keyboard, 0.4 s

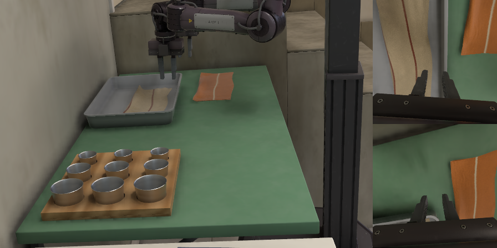R -42 452 1934, -2 100 0, 98 3 -18, 29. L -97 451 1640, -3 100 1, 98 3 -18, 28. Base. Camera 556, -3 36 93, 100 8 0

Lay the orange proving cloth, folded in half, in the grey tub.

R> d47 f9 w25 q3 l1 z6 L> d57 f6 w23 q3 l1 z6
